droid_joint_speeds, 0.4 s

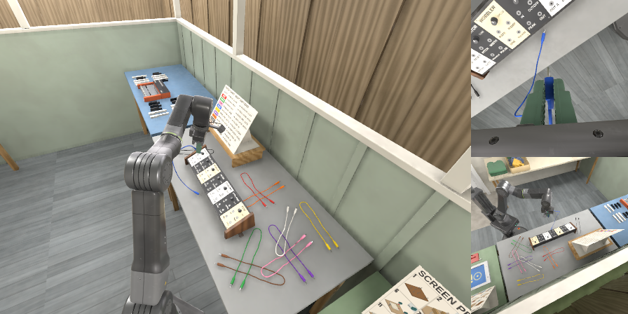R joints -18 37 43 9 97 -90, 634 158 357, -1 16 -99, -94 -33 -5, 10. Torso joints 461. Base. Camera -45 -315 1012, 70 30 -65, 41 -91 2

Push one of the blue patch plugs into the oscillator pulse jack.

[0.00, 0.40, -0.11, 0.44, -0.39, -0.09, 1.00, 0.000, 0.000, 0.000, 0.000]
